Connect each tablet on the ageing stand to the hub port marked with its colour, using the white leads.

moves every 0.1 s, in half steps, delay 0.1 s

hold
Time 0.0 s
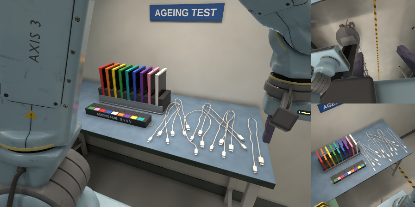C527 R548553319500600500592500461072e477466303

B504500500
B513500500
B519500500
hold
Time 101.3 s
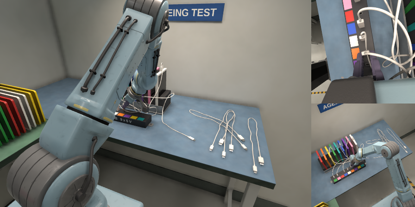C527 R454600442444580523538500592014e488499376

R499512499
R500512500
R501514499
R501518499
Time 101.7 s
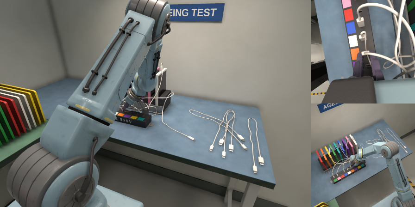C527 R455602442444579524539499592014e489500376

R497520497
R496520496
hold
R495520493
hold
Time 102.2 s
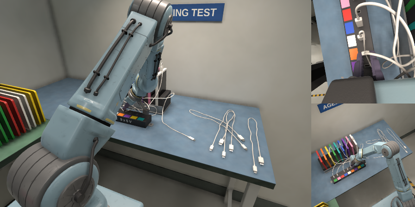C527 R455602443444579526539498592014e490501376

R495518493
R495508493
R495498493
R498494496
hold
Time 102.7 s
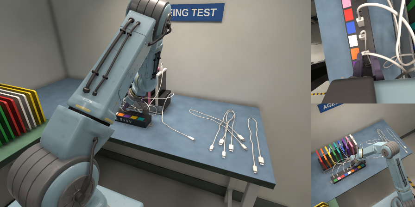C527 R454601442444580524539500592014e489500376

R501506499
R500514500e500508508
R500518500e499510510
R501520499
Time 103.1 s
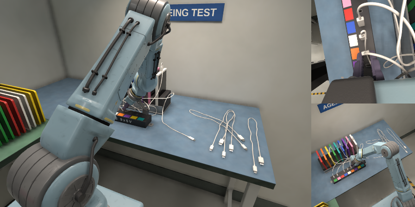C527 R455602442444579525539499592014e489500376

R501520496
hold
hold
R498508493
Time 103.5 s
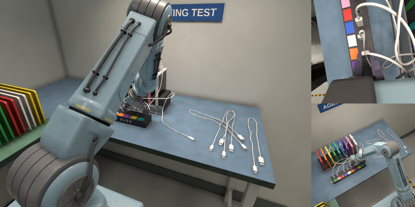C527 R455602443444578526539498592014e490501376

R498496493
R501494496
R503498497
R501506499
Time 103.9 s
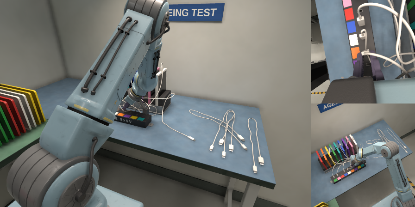C527 R455601442444580523539500592014e488499376

R500514500
R500518500
R500522497
R498522496
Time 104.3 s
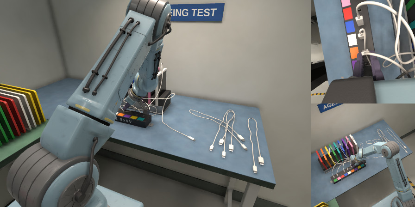C527 R455602442444579525539498592014e490501376

hold
hold
hold
R494506495
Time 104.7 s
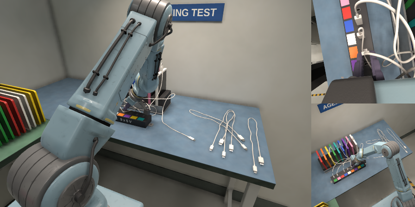C527 R456602442444579525539498592014e490501376

R494496495
R491492495
hold
R499506499
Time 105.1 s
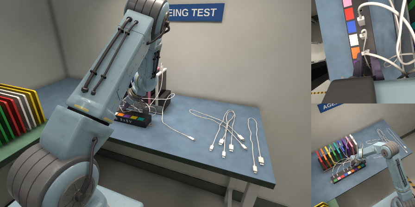C527 R455601442444580523538500592014e488499376

R500514500
R500516500
R500518500
hold
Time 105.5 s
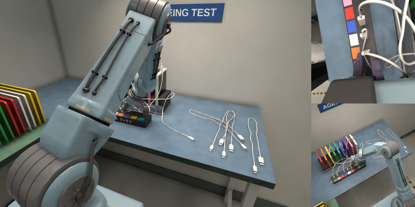C527 R455602441443579524538499592014e490501376

hold
R500506500
R499496501
R500492503
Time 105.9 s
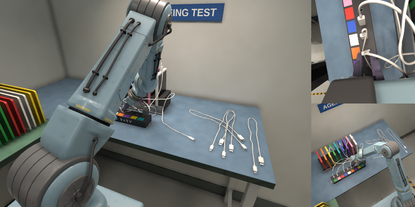C527 R455602441444579523538500592014e489500376

R503494505
R503506505
R500514503
R500516500
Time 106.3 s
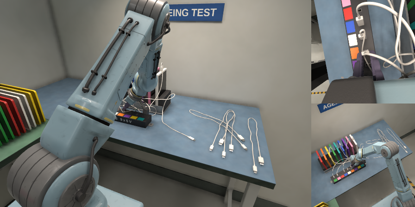C527 R455602442444580523538500592014e489501376

R500518500
hold
hold
R500506500
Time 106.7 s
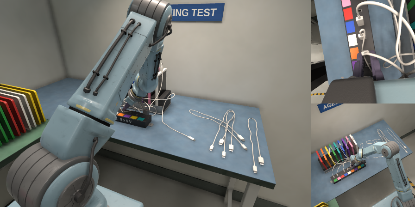C527 R455602442443579524538499592014e490501376

R499496499
R497492497
R496492496
R497504497
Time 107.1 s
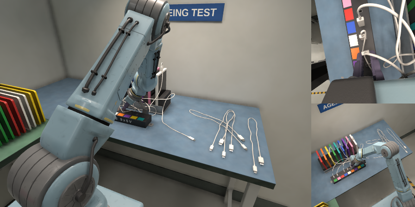C527 R454601442444580523538500592014e489500376

R499514499
R500518500
R501516499
hold
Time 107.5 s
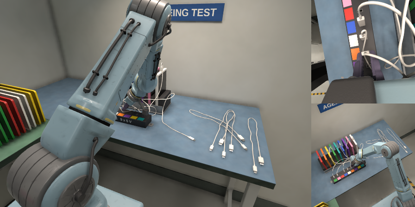C527 R454602442444579524538499592014e490501376

hold
R499522499
R499526499
R500532500
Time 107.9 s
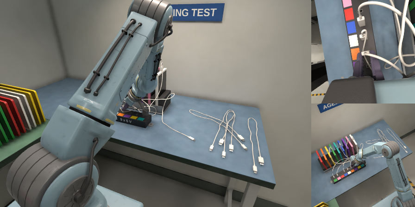C527 R454602442443578525538499592014e491501376

R500536497
hold
R499522499
Re488506513
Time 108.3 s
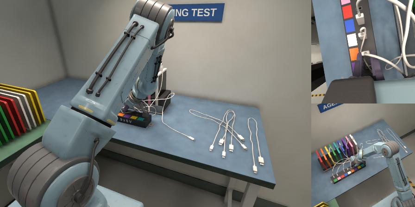C527 R454604442443579525539499592014e491503377

R500520497496500499500
hold
hold
R499512499
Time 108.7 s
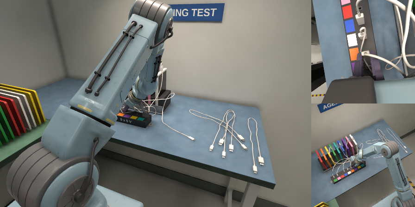C527 R454604442443578525539499592014e491503377

R499506499
R500504497
R500500497499500499510
R500500497499500499508
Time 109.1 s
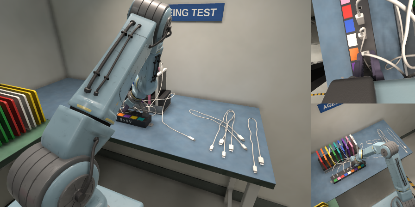C527 R454604442444579524539500592014e490502377

hold
hold
R501496499
R515474492
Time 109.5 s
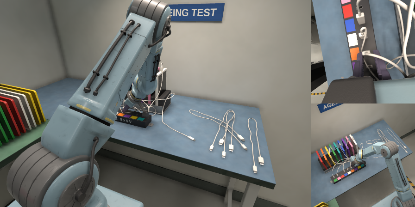C527 R454604442444580523539500592023e489501377

R530450479
R541426451499500499500
R541418424496500496495
R553442402488504484500
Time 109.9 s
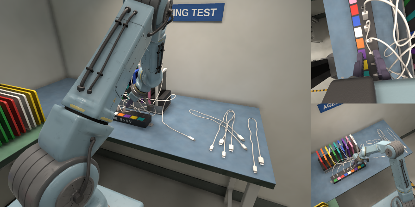C527 R462590432446581523539500592022e489489364

R566472387479508470500
R577494381471510461500
R583504381468510455500
R583510392468510455500
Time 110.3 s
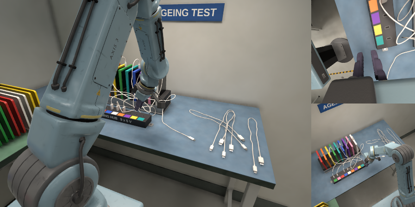C527 R478587407470595509546506588018e477476352

R583510405468510455500
R584512422466510454500
R584514436466510451500e452508535
R582518453466510451500
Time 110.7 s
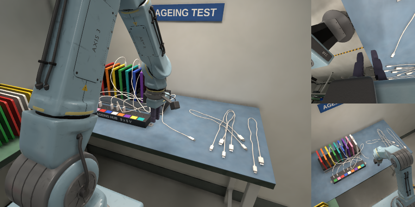C527 R496589389503599487556509582018e468475353

R579518466466510451500
R582520477466510451500
R579520487466510454500
R571526510466510454500
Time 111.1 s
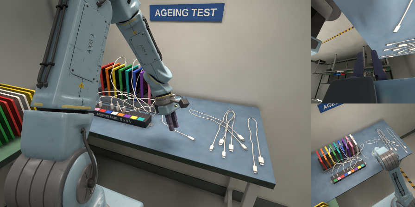C527 R513593384533587463566507575018e461484369

R562532539468510452500
R541538571472508459500
R522540592478506467500
R510534584483504477500
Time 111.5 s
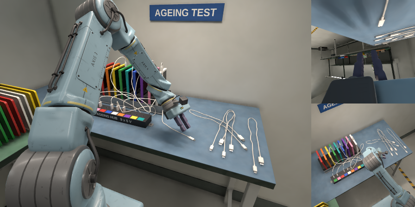C527 R523601397552565444572502569018e454507392

R506526562488502484500
R505514534
R501506511498500496500
hold
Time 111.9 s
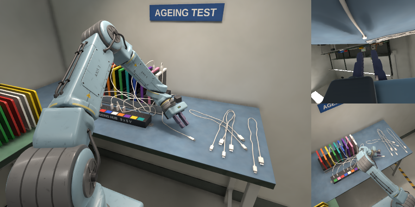C527 R524604405556557440573500568018e452517398

hold
R507508493
R515514486e504508504
R522520479e509512505
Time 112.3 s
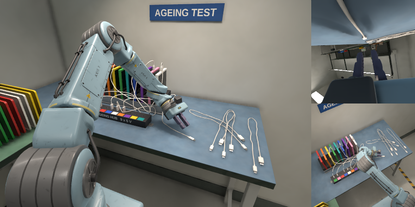C527 R525606404556557440573500568018e453518398

R526526475e514514505
R523532475e517518508
R516534482e513520509
R508528491e509518508
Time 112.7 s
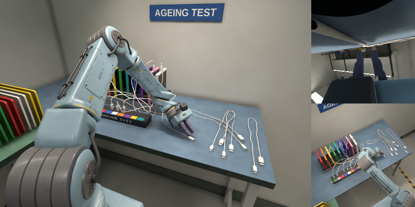C527 R530612399556557440573500568018e456522400

R504518498e503512505
R500508500
hold
hold
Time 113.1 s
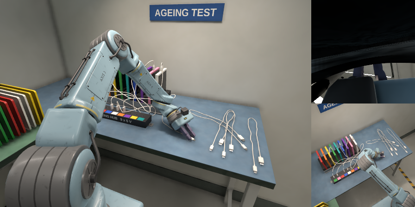C527 R530614398556557440573500568018e456524401

R500500500500500500482
hold
hold
hold
hold
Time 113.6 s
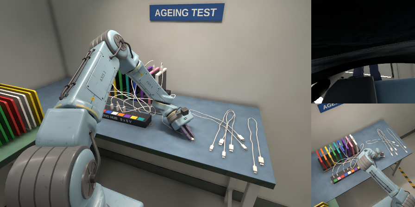C527 R530614398556557440573500568011e456524401

hold
hold
hold
R500496500
R500486500e500484500
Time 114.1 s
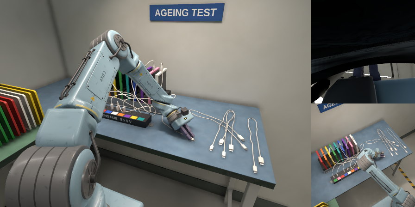C527 R530614398556557440573500568010e456524401

R500470500e500468500
R500456500e499456499
R500448500e498450496
R500450500e498450496
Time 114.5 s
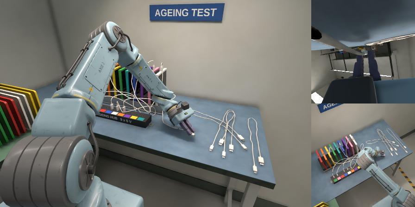C527 R530605398556557440573500568010e456515400

R500458500e500458500
R500458500e500456500
R500458500e500456500
R500460500e500458500
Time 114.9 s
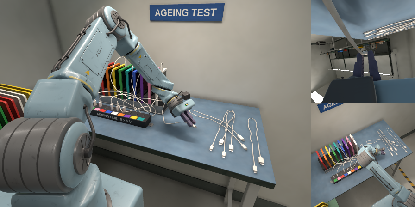C527 R530595398556557440573500568010e456505400

R500464500e499462501
R500476500e499472504
hold
hold
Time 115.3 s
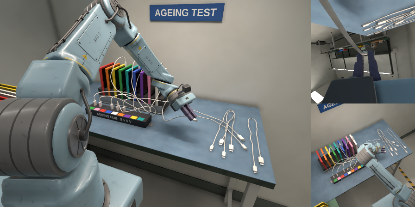C527 R530590398556557440573500568010e456500401

hold
hold
hold
R484478509503498505500
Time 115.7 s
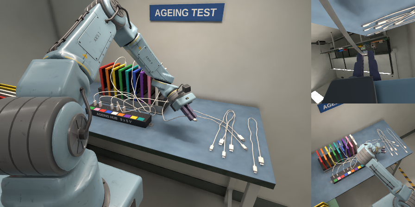C527 R530590398556557440573500568010e456500401

R464454522508496509500
R437436540517494523500
R415430556525492535500
R403426566529490542500
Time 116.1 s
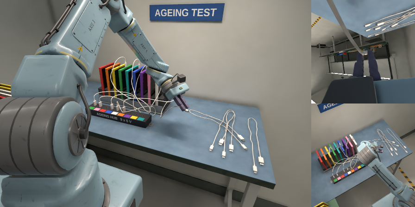C527 R518578407549572450569503572010e454482391

R400428569531490546500
R402428571531488546500
R399426571531488546500
R396428574531490546500
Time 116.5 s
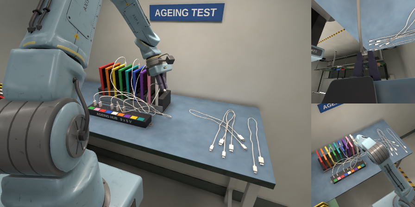C527 R496562422524593472561508579010e457465376

R401432578529490545500
R401436583531490544500e510482477
R397438591531490544500
R399446598529490542500
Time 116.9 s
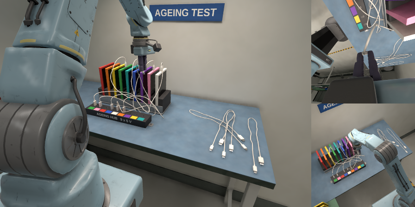C527 R474548439494600495551508585010e460461371

R406456601526490540500
R411468608525492535500
R413480615522492533500
R419492621520492529500
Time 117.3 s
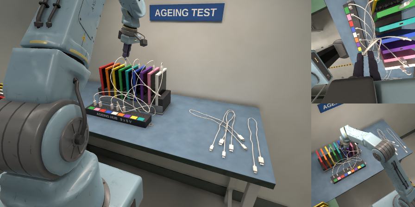C527 R454540461468594510543505590010e462468379

R426500622518494524500
R439506604514496520500
R448508588511498518500
R456512579511498515500
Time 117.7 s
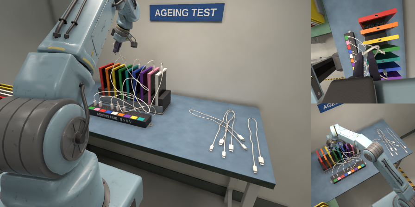C527 R440540484454587518539502592010e461487394

R463538571509498514500
R472572564506498508500
R485576543503500505500
R493558523
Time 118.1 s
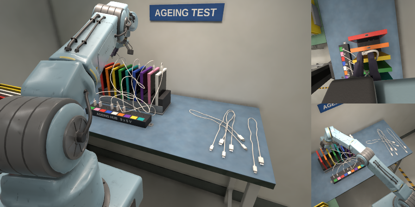C527 R434552497448583521538500593010e458509404

R499528507
hold
hold
hold
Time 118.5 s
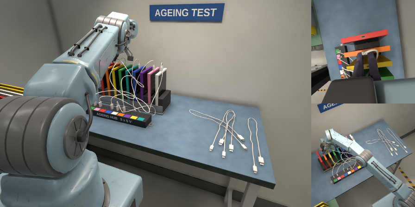C527 R434556498448582522538500592010e458512405

R501506499
R501512499500498500500
R500514500
R500512500
R500512500
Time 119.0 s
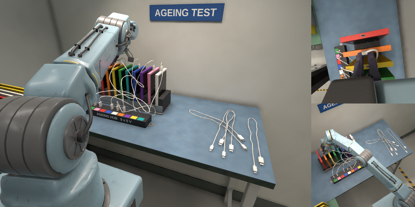C527 R434558498447582521538500593010e459513405

R500512500
R500516500
R501520499
R500520500
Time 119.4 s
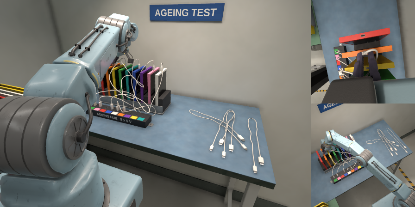C527 R434559497447582522538499593010e459512405

R500518500
hold
hold
R500522500
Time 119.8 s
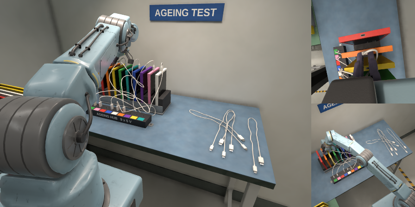C527 R434559497447582522538499593010e459512405

R500526500
R501528501
R501526501
hold
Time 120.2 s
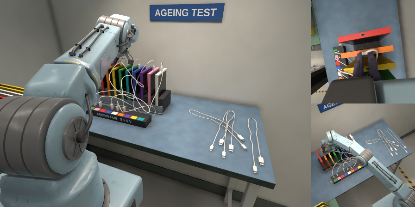C527 R434560497446581522538499593010e459513405

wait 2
R500516500
R500506500
R500502500
R500500500499500499510
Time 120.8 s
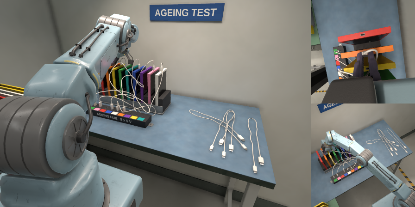C527 R434560497447582522538500593010e459513405

R500500500500500500508
hold
R501500501
R503494500
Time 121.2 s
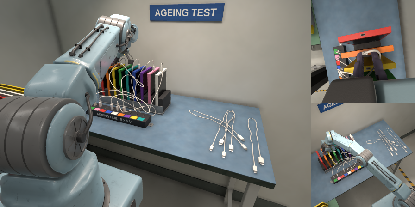C527 R434560497447582522537500593019e459513405

R515472492
R530446481499502499504
R547418462
R555412445496504499500
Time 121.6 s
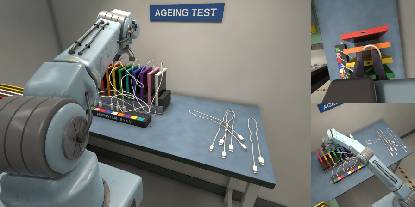C527 R439552495448582521538500592022e463502401

R556436429491508498500e525390442
R552472421487512496500e519400439
R551492416486514495500e518414438
R561496402484516494500
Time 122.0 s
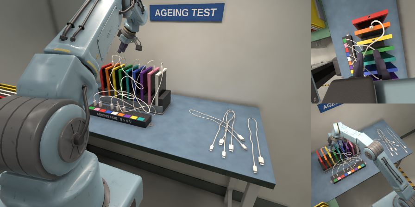C527 R450541479451585519545505589023e468480388

R569498387480520493500
R579504382477524493500
R585514391473526492500
R591526399468530490500
